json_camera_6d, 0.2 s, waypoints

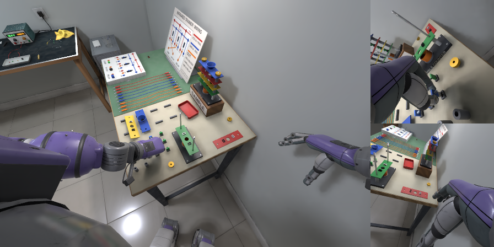R 322 109 418, -17 59 79, -16 -80 57, 96, tips 15 -12 123, 21 106 124, 4 106 125, -13 107 122. L -124 122 614, -12 29 95, -90 38 -23, 2, tips 13 -35 123, 16 -58 126, 7 -45 63, -10 -43 56. Base. Camera 605, 0 -58 -82
{"right": {"position": [0.322, 0.109, 0.418], "rotation": [-0.972, 0.030, -0.233, -0.162, -0.804, 0.572], "gripper": 0.096, "thumb": [0.015, -0.012, 0.123], "index": [0.021, 0.106, 0.124], "middle": [0.004, 0.106, 0.125], "ring": [-0.013, 0.107, 0.122]}, "left": {"position": [-0.124, 0.122, 0.614], "rotation": [0.429, 0.878, -0.211, -0.895, 0.383, -0.228], "gripper": 0.002, "thumb": [0.013, -0.035, 0.123], "index": [0.016, -0.058, 0.126], "middle": [0.007, -0.045, 0.063], "ring": [-0.010, -0.043, 0.056]}, "base": [0.000, 0.000, 0.000]}

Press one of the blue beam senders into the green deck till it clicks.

{"right": {"position": [0.321, 0.109, 0.418], "rotation": [-0.974, 0.025, -0.225, -0.153, -0.806, 0.572], "gripper": 0.096, "thumb": [0.015, -0.012, 0.123], "index": [0.021, 0.106, 0.124], "middle": [0.004, 0.106, 0.125], "ring": [-0.013, 0.107, 0.122]}, "left": {"position": [-0.124, 0.124, 0.614], "rotation": [0.433, 0.885, -0.171, -0.895, 0.400, -0.199], "gripper": 0.000, "thumb": [0.016, -0.051, 0.118], "index": [0.019, -0.039, 0.119], "middle": [0.007, -0.045, 0.063], "ring": [-0.010, -0.043, 0.056]}, "base": [0.000, 0.000, 0.000]}
